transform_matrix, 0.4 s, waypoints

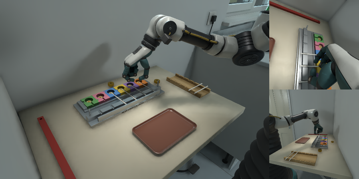R 478 -365 94, -9 9 -99, 98 21 -7, 7, tips 17 31 106, 18 63 107, 7 44 74, -10 40 66, -22 39 60. Base. Camera 510 222 425, -3 -85 -53, -100 3 2
matrix: -0.198 0.976 -0.090 0.478 0.975 0.205 0.086 -0.365 0.103 -0.071 -0.992 0.094; gripper: 0.007; thumb: 0.017 0.031 0.106; index: 0.018 0.063 0.107; middle: 0.007 0.044 0.074; ring: -0.010 0.040 0.066; little: -0.022 0.039 0.060
base: 0.000 0.000 0.000

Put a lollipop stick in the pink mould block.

matrix: 0.373 0.918 -0.131 0.384 0.927 -0.364 0.090 -0.374 0.035 -0.155 -0.987 0.094; ring: -0.010 0.040 0.065; little: -0.021 0.039 0.060
